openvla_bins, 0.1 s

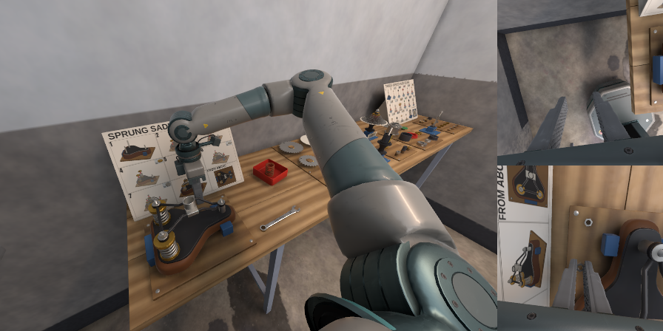R -169 113 608, 0 82 57, 44 51 -74, 12. L -468 161 298, 0 82 57, 86 -29 42, 44. Base. Head -38 35. Camera 487, 0 -82 -57

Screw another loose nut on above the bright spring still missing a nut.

127 113 115 128 96 106 0 128 128 128 128 128 128 88 128 128 128 128 128
